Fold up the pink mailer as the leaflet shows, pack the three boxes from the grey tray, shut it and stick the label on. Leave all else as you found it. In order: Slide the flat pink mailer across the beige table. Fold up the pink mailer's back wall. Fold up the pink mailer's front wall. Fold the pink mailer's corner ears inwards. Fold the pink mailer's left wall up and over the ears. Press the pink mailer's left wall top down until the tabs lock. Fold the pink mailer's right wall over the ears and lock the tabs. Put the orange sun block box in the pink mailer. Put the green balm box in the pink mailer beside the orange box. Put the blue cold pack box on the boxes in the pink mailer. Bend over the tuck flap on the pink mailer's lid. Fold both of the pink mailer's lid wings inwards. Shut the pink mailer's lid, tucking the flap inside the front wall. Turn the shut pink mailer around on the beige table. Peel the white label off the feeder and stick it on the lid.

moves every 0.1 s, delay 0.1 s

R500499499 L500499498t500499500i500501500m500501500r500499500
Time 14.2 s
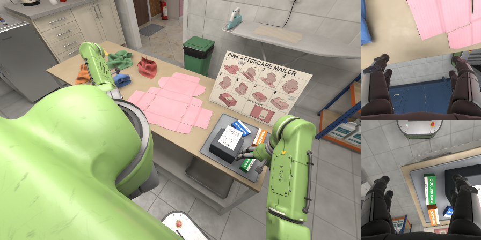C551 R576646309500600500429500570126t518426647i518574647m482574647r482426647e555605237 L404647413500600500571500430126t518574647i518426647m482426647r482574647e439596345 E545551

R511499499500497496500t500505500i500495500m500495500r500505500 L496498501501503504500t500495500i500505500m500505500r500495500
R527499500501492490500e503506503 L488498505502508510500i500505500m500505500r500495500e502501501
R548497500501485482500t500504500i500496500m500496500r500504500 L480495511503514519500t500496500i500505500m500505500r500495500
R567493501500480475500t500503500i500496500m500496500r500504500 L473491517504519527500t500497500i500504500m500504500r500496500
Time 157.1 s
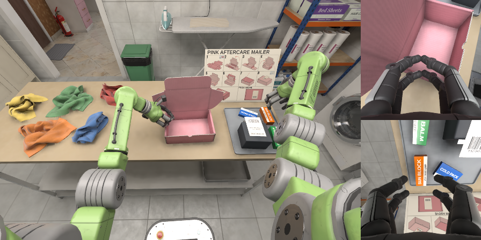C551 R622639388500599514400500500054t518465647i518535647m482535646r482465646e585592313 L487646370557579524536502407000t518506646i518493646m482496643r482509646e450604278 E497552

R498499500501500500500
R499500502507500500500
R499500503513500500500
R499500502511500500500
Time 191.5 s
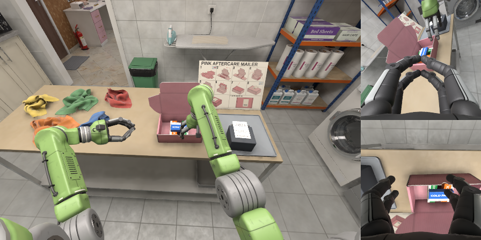C546 R519642366500599514400500501106t518438647i518561647m482561646r482439647e539602286 L448622357581534548525554420000t518506646i518493646m482494646r482507646e439614263 E500546

R513489516506487504500t500509499i500491500m500491500r500507499 L522478533
R516487520508485505500t500512500i500488500m500487500r500511500 L528473541
R517487521508484504500t500509500i500488500m500487500r500512500 L528474541500500500500m500503499
R517487520508484504500t500506500i500488500m500487500r500513500 L527473540
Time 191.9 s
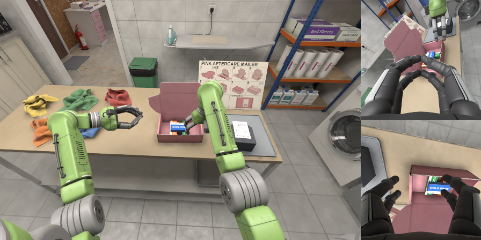C546 R523638373492597522402496483086t518449647i518551647m482551646r482447646e542603287 L457614370581534547524554419000t518506646i518493646m482494645r482507646e438612271 E500546

R516486519508484505500t500504500i500488500m500487500r500512500 L526473540
R515487519508484505500t500505500i500488500m500488500r500512500 L526473540
R515487520508485505500t500507500i500488500m500488500r500512500 L526473540
R516487520508485504500t500508500i500488500m500489500r500512500 L526474540
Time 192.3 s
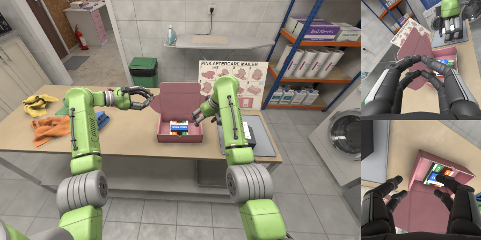C546 R529633382479594529409493459065t518456647i518537647m482536646r482462647e547603292 L467603388582534546524554419000t518506646i518493646m482494646r482507646e438605286 E500546

R516487520508485504500t500510500i500495500m500495500r500505500 L526474540
R515487520508484505500t500512500i500495500m500496500r500505500 L527473540500500500500
R516487519508484505500t500501500i500498500r500502500 L527474539
R516487519509485505500t500508498i500483496m500484496r500517496 L528483532m500504499
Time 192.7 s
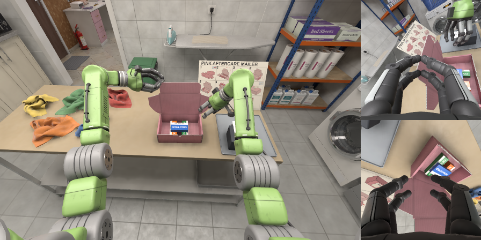C546 R535627391466588532422493438044t518468647i518528647m482528646r482471647e552600298 L478592405582534545523553418000t518506646i518493646m482494646r482507646e440594302 E500546

R516487520509485505500t500503500i500499500m500499500r500502500 L529494522
R515487520508484505500t500504501 L526506510
R515486519508484504500t500502501 L520513499
R515486519508485504500 L510512487
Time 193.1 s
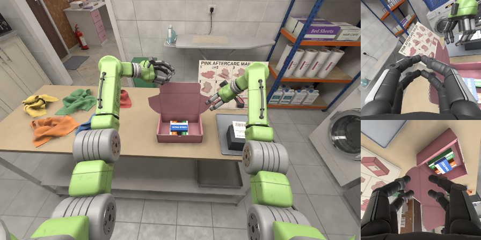C546 R542621401451581532441496419038t518472647i518526646m482525646r482474646e561593308 L490593413582534546523553419000t518506646i518493646m482494646r482507646e445589309 E500546

R514487518508486504500 L503506479
R508492511505492503500 L500506477
L499510479
R500499499501500500500 L499516481m500504498r500499499
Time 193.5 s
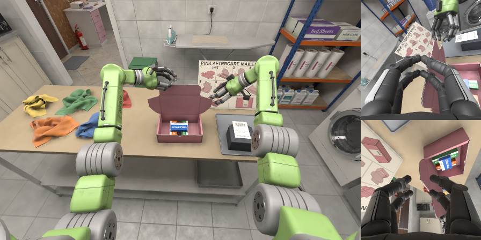C546 R546618407443576530453500412037t518473647i518527647m482526646r482474647e565587314 L491594406581534547524554420000t518506646i518493646m482493647r482504645e446594303 E500546

L499522483
L498526484m500506497
L497530485m500507497r500505502
L496536490
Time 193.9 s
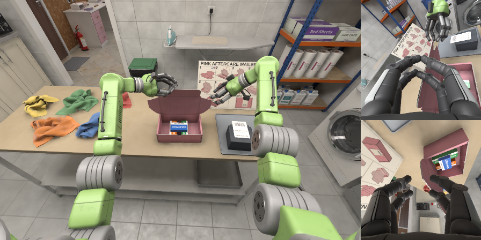C546 R546617408443576531453501412037t518473647i518527647m482526646r482474647e565588316 L491599399582533547524555420000t518506646i518493646m482488648r482498641e446602296 E500546

L496536495
L497528498t500497499r500504502
L499526500
L500524504m500504498
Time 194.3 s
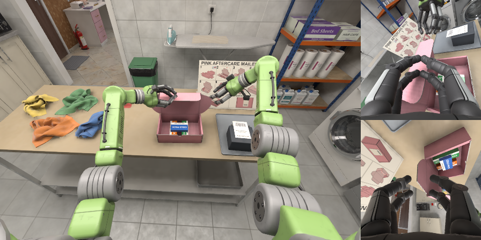C546 R546618407443576531453500412037t518473647i518527647m482526646r482474646e566587313 L491612396582534547524554419000t518506646i518493646m482492646r482505644e447607291 E500546

L500522507
L500515506
hold
hold
